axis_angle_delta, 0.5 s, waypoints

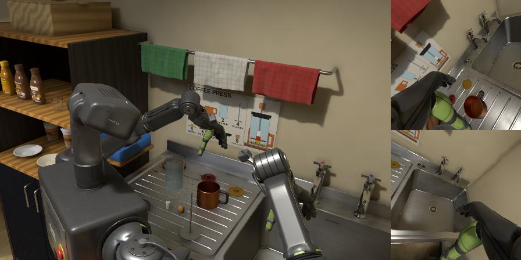R 438 -243 287, 0 0 -100, 100 0 0, 96, tips 15 -12 123, 21 106 124, 4 106 125, -13 107 122, -28 104 102. L 543 194 270, 0 0 -100, -100 -3 0, 96, tips 15 12 123, 21 -106 124, 4 -106 125, -13 -107 122, -28 -104 102. Base. Camera -174 -671 832, 54 74 -40, 82 -57 4

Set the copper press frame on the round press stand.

right position: 0.0 0.1 0.0
left position: 1.9 3.2 -16.1; rotation: -0.02 -0.05 1.00 10.6
base: 0.0 0.0 0.0
